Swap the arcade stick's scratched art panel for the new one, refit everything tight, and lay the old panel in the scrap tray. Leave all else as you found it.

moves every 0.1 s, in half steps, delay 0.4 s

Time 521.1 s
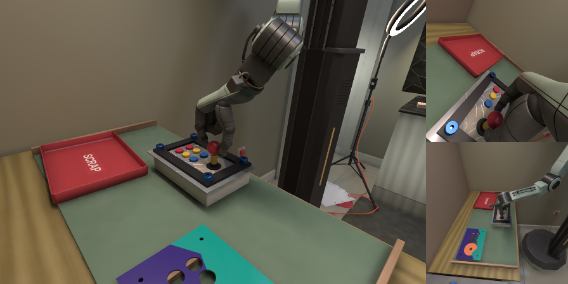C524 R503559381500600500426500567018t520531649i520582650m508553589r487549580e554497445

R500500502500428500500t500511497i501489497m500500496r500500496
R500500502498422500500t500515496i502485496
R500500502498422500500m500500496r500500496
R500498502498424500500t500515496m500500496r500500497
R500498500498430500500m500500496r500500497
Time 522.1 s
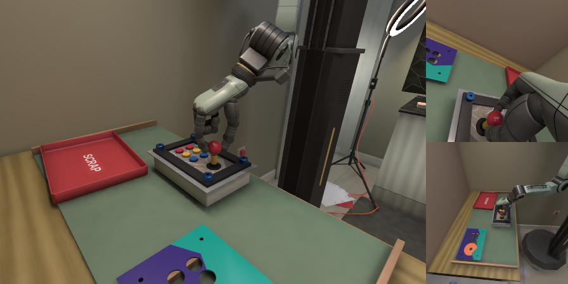C524 R503559381500600501410501456014t520533648i520580650m508553581r487549572e561508475

R498498500498446500500m500501497r500501497
R498498500498448498500
R498498500498448498500
R498498500500446498500
R498498500500444498500
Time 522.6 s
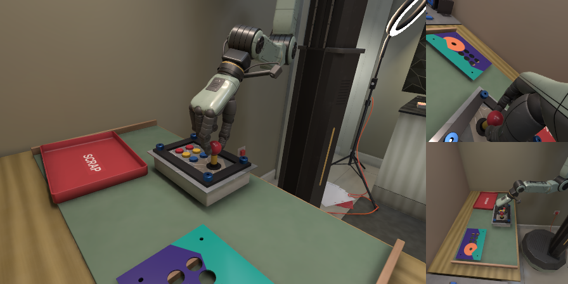C524 R503559381499600501441500419014t520533648i520580650m509553577r487550569e561509481

R498498498500442498500
R498498498500440498500
R498498500500438498500
R498498498500432498500
R498498498500426498500
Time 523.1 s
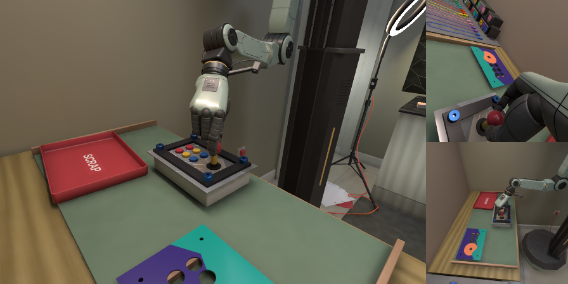C524 R503559381499600500490500400015t520533648i520580650m509554575r487551568e556508478

R498498498500422498500
R498498498500416498500
R500498498502414498500
R500498498502412500500
R500498498502412500500
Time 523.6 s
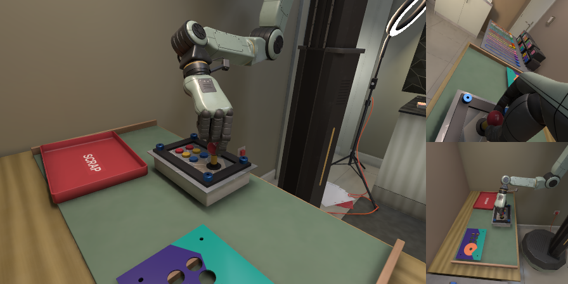C524 R503559381499600500555500416015t520533648i520579650m509554575r487551568e542502466

R500498498502416498500
R500498498502426498500
R500496498502442498500
R500496498502470500500
hold
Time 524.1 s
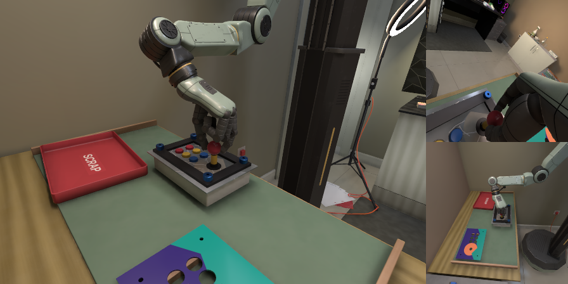C524 R503559381499600499599500484014t521533648i520579650m509554575r487551568e527488445

hold
R500498500500502500500t499509498i501491498r500501500
R500498498500506500500t500502500i500499500r500501500
R502498498500512500500t500499500i500501500r500499500
R500498500500522500500r500499500
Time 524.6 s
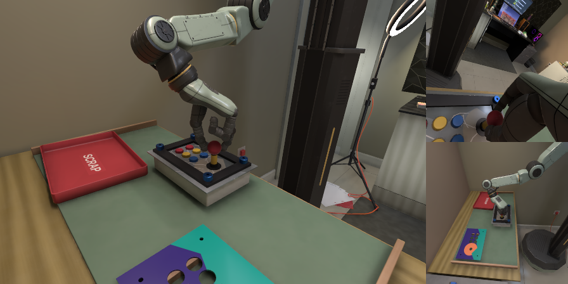C524 R503559381500600500600500510014t521533648i520580650m509554575r487551568e525481438

R500500500500542500500t500500499i500501500
R500500500500562500500t500500499i500501500
R500500502500576500500t500497500i499504500
R500500504500584500500t501497500
R502500502500586500500i500502500
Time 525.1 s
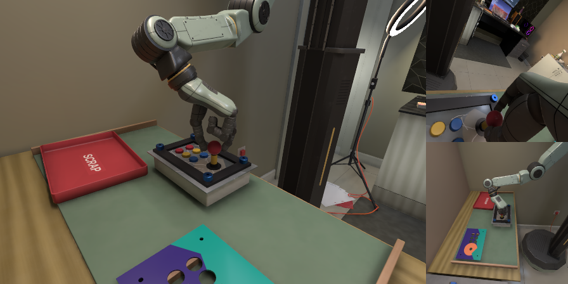C524 R503559380500600500600500490018t521531649i520582650m509554575r487550568e526486443

R502500500498586500500t500498500m500499506r500499505
R502502500498584500500t499498500m500498509r500499506
R500502502498578500500m500498509r500499506
R500500502500574502500m499500507r500499507
R502502500500572502500t499500500i499501500m499501505r500499506
